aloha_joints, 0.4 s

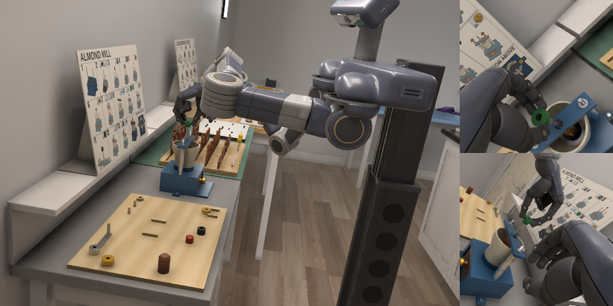R joints 58 48 -27 84 98 -103 -58, 471 -283 216, 22 48 -85, 31 79 53, 20, tips 15 30 124, 21 64 125, 4 64 125, -12 65 122, -28 67 109. L joints -2 96 -81 78 59 -87 69, 515 -118 230, 0 -2 -100, -98 18 0, 18, tips 14 -30 124, 24 -62 125, 6 -63 125, -10 -43 56, -22 -42 51. Torso joints 587. Base. Camera 272 1210 549, 7 -95 -29, -99 -11 13
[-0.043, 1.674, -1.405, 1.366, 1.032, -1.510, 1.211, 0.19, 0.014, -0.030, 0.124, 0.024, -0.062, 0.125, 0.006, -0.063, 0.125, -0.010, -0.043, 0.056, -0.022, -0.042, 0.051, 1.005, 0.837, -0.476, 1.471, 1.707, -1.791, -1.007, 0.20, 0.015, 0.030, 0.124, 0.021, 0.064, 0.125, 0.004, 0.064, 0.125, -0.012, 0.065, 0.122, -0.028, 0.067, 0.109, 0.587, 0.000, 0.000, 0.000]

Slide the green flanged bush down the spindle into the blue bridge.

[-0.053, 1.639, -1.411, 1.328, 1.041, -1.499, 1.186, 0.03, 0.016, -0.041, 0.121, 0.023, -0.056, 0.124, 0.006, -0.058, 0.123, -0.010, -0.043, 0.055, -0.022, -0.042, 0.051, 1.005, 0.837, -0.476, 1.471, 1.707, -1.791, -1.007, 0.21, 0.015, 0.029, 0.124, 0.021, 0.064, 0.125, 0.004, 0.065, 0.125, -0.012, 0.065, 0.122, -0.028, 0.067, 0.109, 0.587, 0.000, 0.000, 0.000]
